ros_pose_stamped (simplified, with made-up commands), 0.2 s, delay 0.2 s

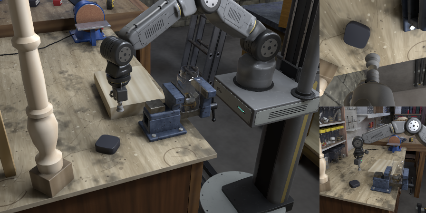R 652 124 135, 0 0 -100, -100 4 0, 40. Camera 889 1023 722, -32 -79 -53, -93 37 2
pose: {position: {x: 0.6516, y: 0.1236, z: 0.1352}, orientation: {x: 0.695, y: -0.719, z: -0.001, w: 0.001}}
gripper: {position: 0.0400}

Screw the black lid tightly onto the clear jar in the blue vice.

pose: {position: {x: 0.6931, y: 0.1217, z: 0.0850}, orientation: {x: 0.796, y: -0.605, z: 0.000, w: 0.001}}
